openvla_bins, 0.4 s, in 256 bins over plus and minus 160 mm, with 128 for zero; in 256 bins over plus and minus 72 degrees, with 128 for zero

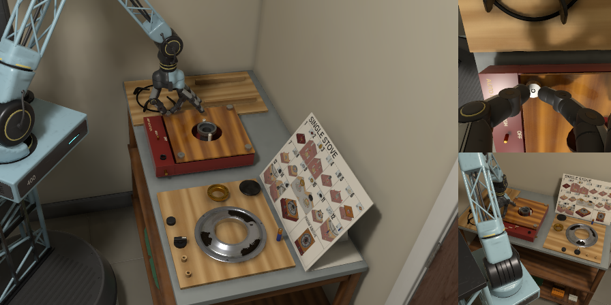R -225 -163 1906, -7 75 65, 98 -8 20, 10, tips 0 -18 175, 30 118 163, 0 15 177, -30 118 162. Base. Camera 1247, 8 -75 -65

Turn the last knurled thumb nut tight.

128 129 128 124 166 161 0 128 131 127 128 128 128 128 125 126 128 124 131 128 128 128
